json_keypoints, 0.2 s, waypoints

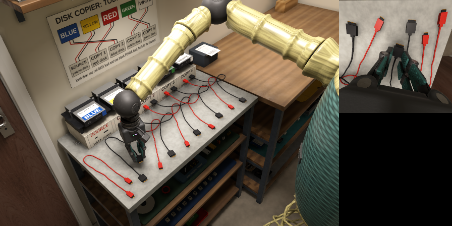R 731 12 54, 1 1 -100, 67 75 1, 23. Camera 310 626 861, 31 -69 -65, -93 -35 -7
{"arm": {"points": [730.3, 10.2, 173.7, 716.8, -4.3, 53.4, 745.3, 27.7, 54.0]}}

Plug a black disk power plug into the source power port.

{"arm": {"points": [742.4, 4.4, 190.5, 734.3, 1.0, 70.4, 752.1, 10.3, 70.6]}}
